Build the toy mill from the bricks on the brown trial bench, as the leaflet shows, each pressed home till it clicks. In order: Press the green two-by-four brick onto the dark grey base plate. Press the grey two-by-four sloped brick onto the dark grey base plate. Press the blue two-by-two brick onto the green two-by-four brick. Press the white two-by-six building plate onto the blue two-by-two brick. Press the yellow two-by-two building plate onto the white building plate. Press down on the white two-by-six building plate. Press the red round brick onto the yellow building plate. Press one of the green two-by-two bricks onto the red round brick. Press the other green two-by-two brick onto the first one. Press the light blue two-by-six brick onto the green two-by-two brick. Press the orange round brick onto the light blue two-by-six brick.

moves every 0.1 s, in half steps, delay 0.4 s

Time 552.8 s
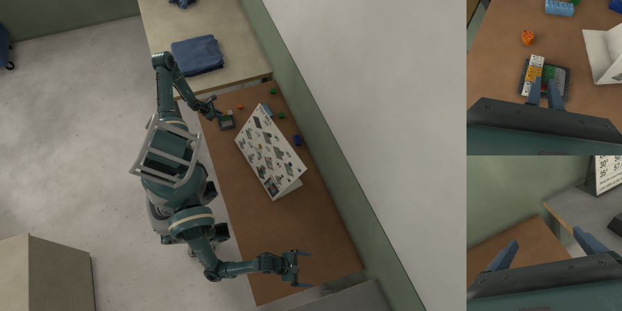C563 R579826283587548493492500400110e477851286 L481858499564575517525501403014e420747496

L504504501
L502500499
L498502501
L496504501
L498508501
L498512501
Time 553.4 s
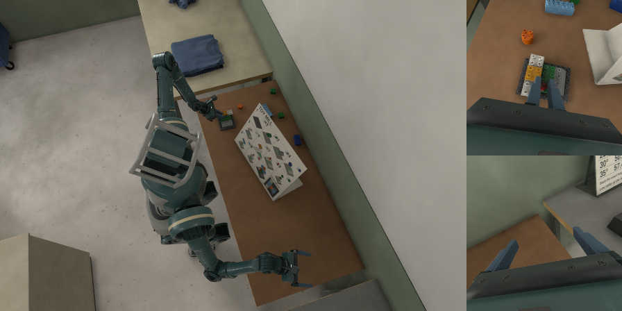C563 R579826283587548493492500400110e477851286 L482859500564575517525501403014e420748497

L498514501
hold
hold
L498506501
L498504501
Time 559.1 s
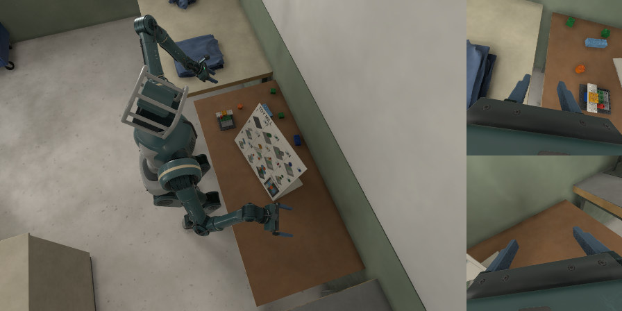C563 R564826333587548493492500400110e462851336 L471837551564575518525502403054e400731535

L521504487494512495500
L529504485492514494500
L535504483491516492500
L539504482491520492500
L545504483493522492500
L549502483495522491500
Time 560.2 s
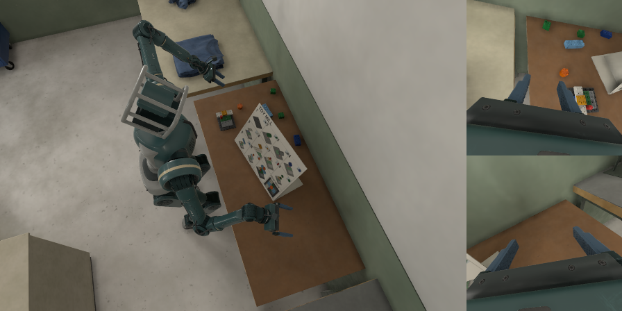C563 R564826334587548493492500400110e462851336 L485839546571570496502492400054e391749546

L563500509507510494500
L564502512507506494500
L563502517507502496500
L562502519508500498500
L561502517508496500500
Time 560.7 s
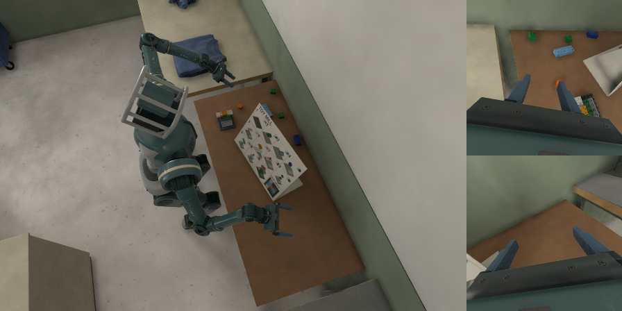C563 R564826333587548493492500400110e462851336 L499839545574565485485494401054e389775553

L556504515507494502500e557578487
L554504513503492503500e558572483
L549506511501492504500e556564479
L544506508501492504500e556556477
L538506503501492504500e554546478
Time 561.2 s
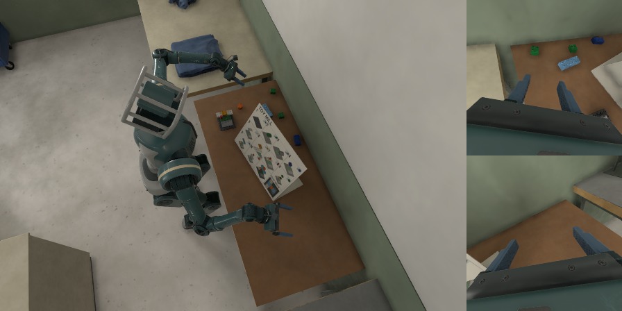C563 R564826334587548493492500400110e462851336 L516840549576564487483500401054e399802554

L534504501499492504500e546536480
L527502500499492504500e539528482
L521504500499494504500e531520485
L514504498e521514487
Le510508493
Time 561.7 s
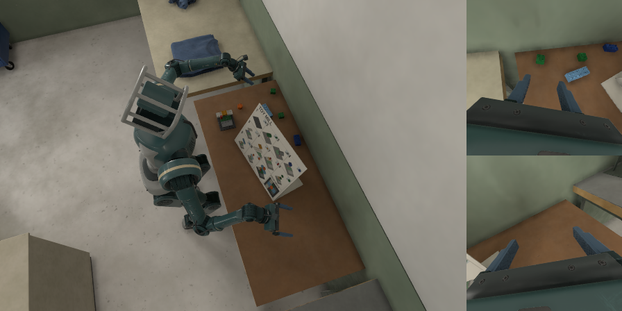C563 R564826334587548493492500400110e462851336 L528842551574567493490501401054e414818549

L502500499
hold
hold
L521502500501498502500
L544508502
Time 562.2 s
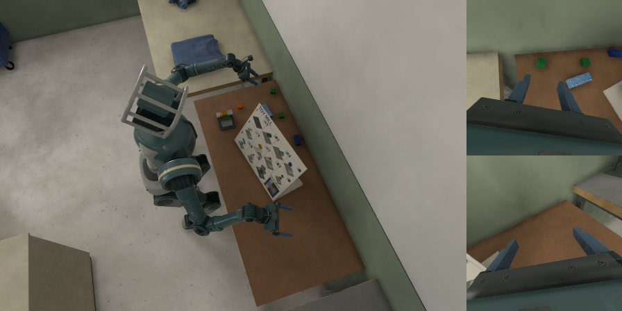C563 R564826334587548493492500400110e461851336 L533842551572569495494500400054e421823545

L568522503
L576536505501500502500
L576550503
L567558501
L550552500500500500500
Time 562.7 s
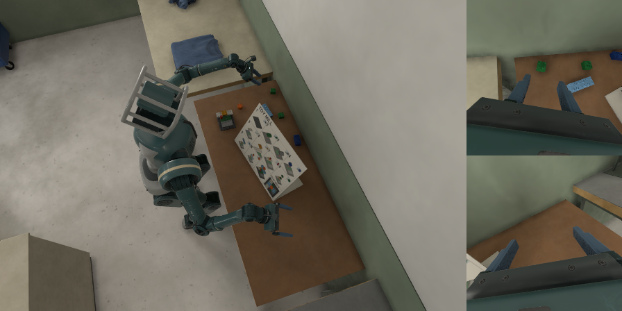C563 R564826334587548493492500400110e461851336 L539844551571570496495500400054e426823544

L534538501
L517520501
hold
hold
hold
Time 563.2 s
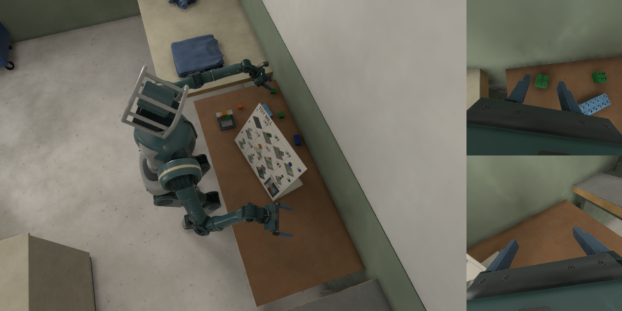C563 R564826334587548493492500400110e462851336 L555856551570571496494500400054e443825536

hold
L511514501
L521526500
L530536497501498502500
L531536499502498499500
L527532498
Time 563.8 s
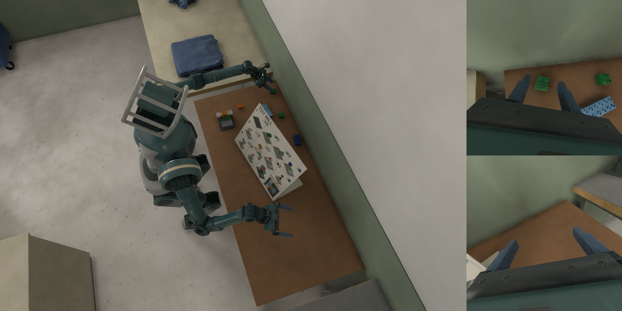C563 R564826334587548493492500400110e462851336 L557858552571571496494500400054e445825534

L521526500
L512514499
hold
hold
L501500502500500500460
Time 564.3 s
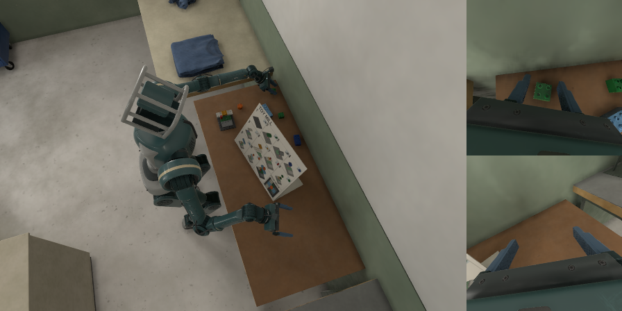C563 R564826334587548493492500400110e462851336 L564866551571571497495501400054e453824529

L501500502500500500460
L500498500500500500460
L500498500500500500460
L500500500500500500465
hold
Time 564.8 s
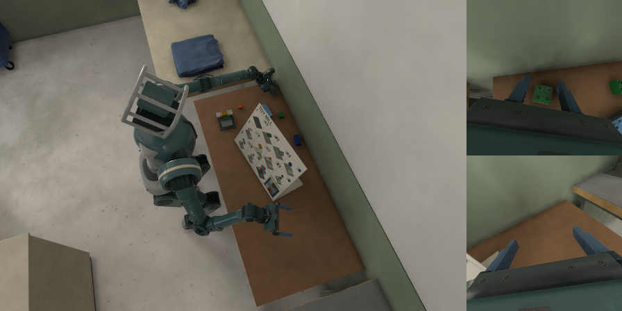C563 R564826334587548493492500400110e462851336 L565868551571571497495501400049e455824527

hold
hold
L498478499
L493456496500504500500
L469444480500514500500
L445448462500526500500
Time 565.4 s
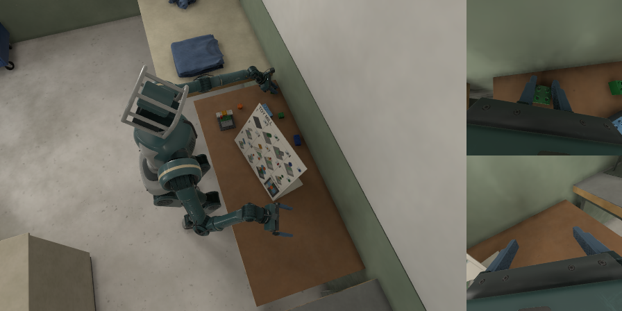C563 R564826334587548493492500400110e462851336 L565868551571571497495501400030e455823527

L426460449498534501500
L421468444498538501500e432516531
L418474443498540501500
L417474443498540501500
L415478444500540500500
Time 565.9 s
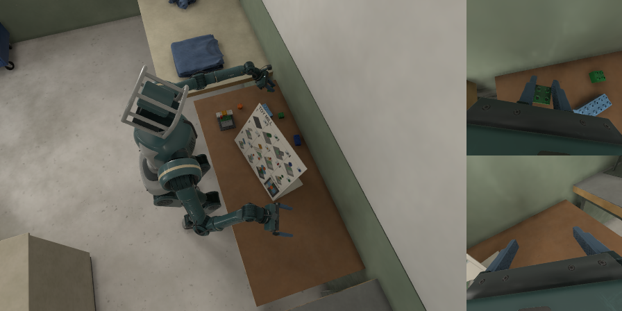C563 R564826334587548493492500400110e462851336 L557857546570571489483501401030e448824533

L414482442500540500500
L414486442498540501500
L415488444499540502500
L415492444498540501500
L415496444498540501500e454498507
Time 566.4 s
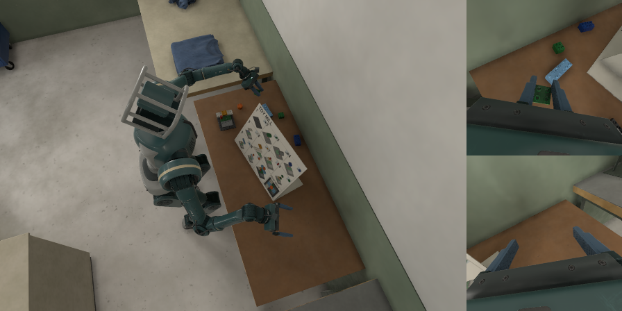C563 R564826334587548493492500400110e462851336 L536850531562571466451501413030e430826541

L415500446498540501500
L413502446500540500500
L413506446500540500500
L413506446498540501500
L416508448498538501500
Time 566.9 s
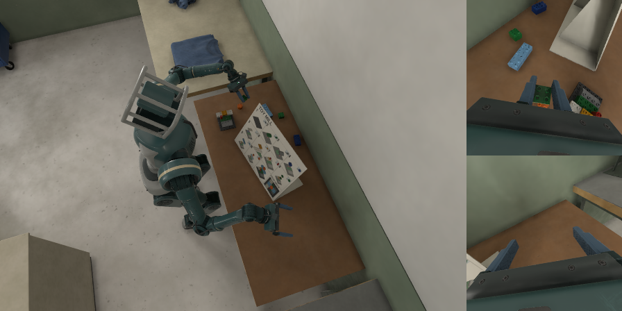C563 R564826334587548493492500400110e462851336 L514848517546571447424500435030e416824545

L422510454498536501500
L442520467500526500500
L465528481500516500500
L485520490
hold
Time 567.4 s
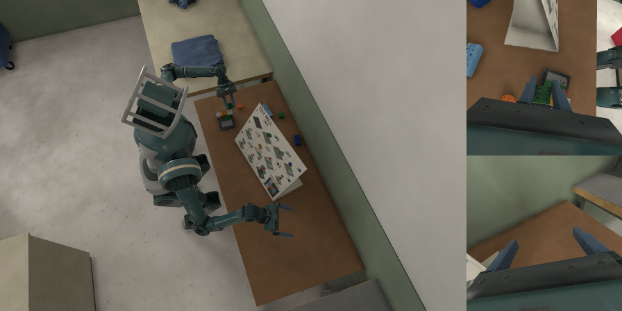C563 R564826334587548493492500400110e462851336 L492849503526571434407500464030e405822546

hold
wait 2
L507502481
L515504464
L514514463
L509524474
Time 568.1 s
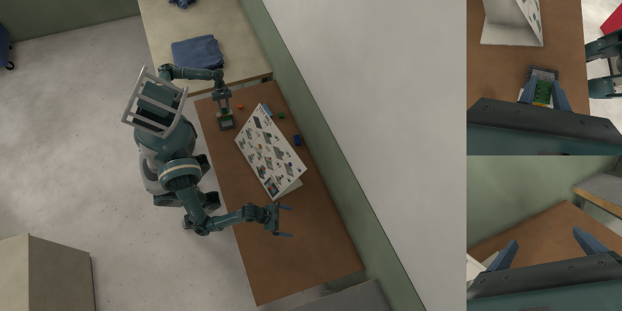C563 R564826334587548493492500400110e462851336 L486853499519571432404500474030e401821546

L500530487
L496526499
L494516502
hold
hold
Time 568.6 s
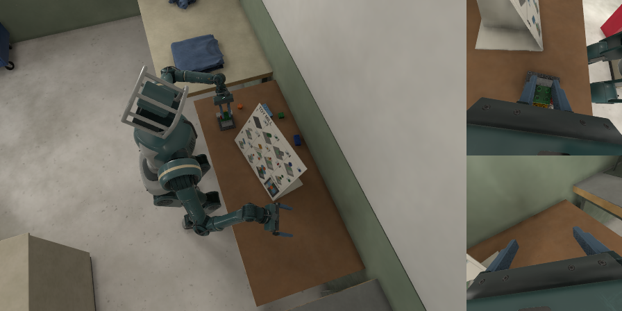C563 R564826334587548493492500400110e462851336 L488856493518571432404500474030e405825544

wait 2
L500504500
L500508500
L500510500498500501500
L501510502
L501514502498500501500
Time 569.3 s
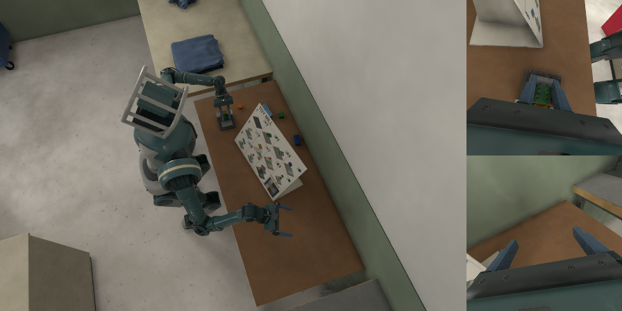C563 R564826334587548493492500400110e462851336 L487860493519571432404500474030e403826544

L499518504496500499500
L499518504
L500520506498498501500
hold
hold
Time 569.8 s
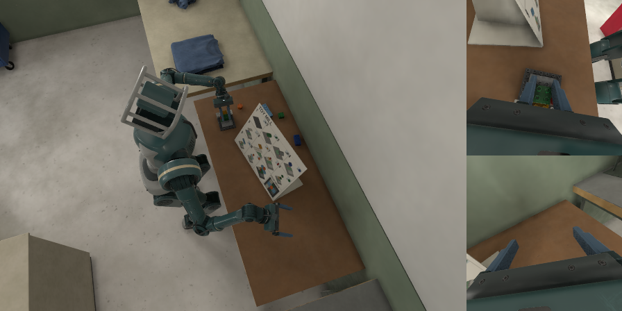C563 R564826333587548493492500400110e461851336 L487861493518569430403500474030e403827543

L499512504502500501500
L501504502
hold
L501502502
hold
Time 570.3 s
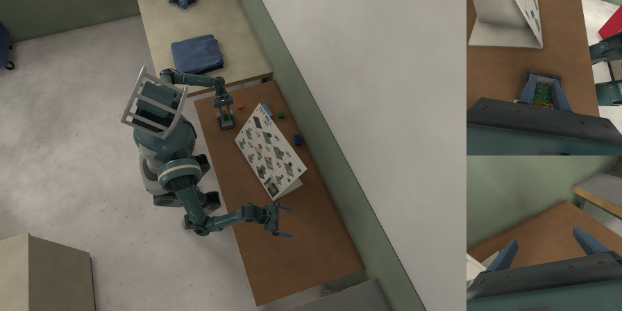C563 R564826333587548493492500400110e461851336 L487861493519567428403500474030e403827543

hold
L501500502502500501511
L501498502
L500498500
hold
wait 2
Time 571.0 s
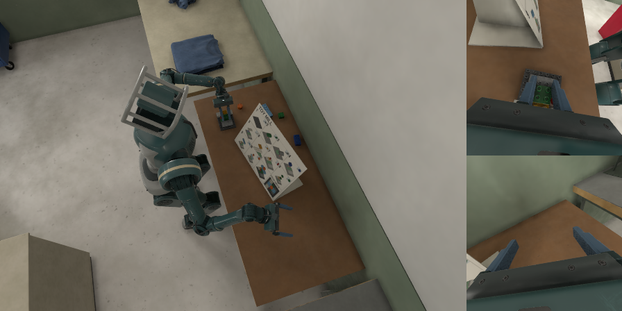C563 R564826334587548493492500400110e462851336 L488861493519568429403500474033e403827543

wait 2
L500478500
L503456503500496500500
L520448511500486500500
L540456522498476501503e509496503
L552470528498468501500e510504499
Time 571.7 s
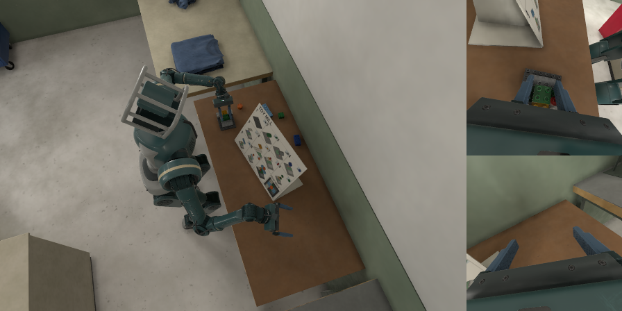C563 R564826334587548493492500400110e462851336 L487861493519568429403500474041e403827543

L557484531500464500503
L557494531499462498500
L560496532499462498500
L559496531500462500500
L558496529500462500500
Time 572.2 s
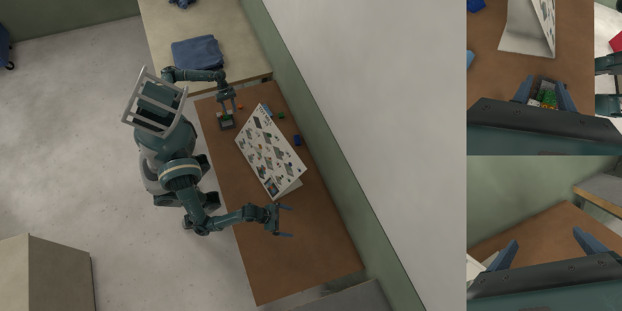C563 R564826334587548493492500400110e462851336 L496850498531568433410499457046e405825545

L559498524500462500500
L560500520499462498503
L563500517499462498500
L562502513500462500503
L563504509500462500500
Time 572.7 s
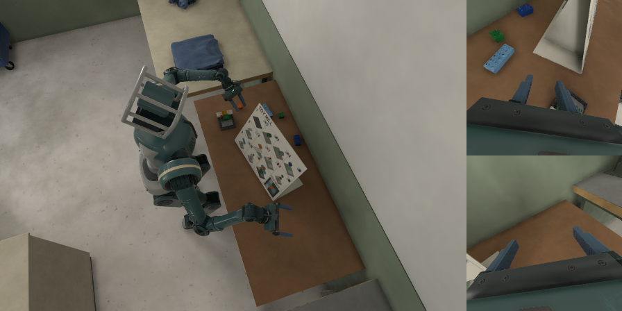C563 R564826334587548493492500400110e462851336 L511849506552567448429500429046e409826544

L566506504500462500500
L566508499499462498500
L567508495499462498500
L566510491500462500500
L567512488502462499503e564532441
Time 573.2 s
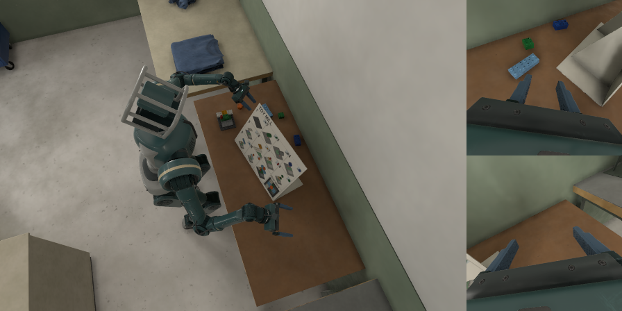C563 R564826334587548493492500400110e462851336 L527849509567567468457500410050e418831540

L567512488502462499500
L567514488500462500500
L568516490500462500500
L566520489500466500500e563496452
L556524492499476498500e549482481
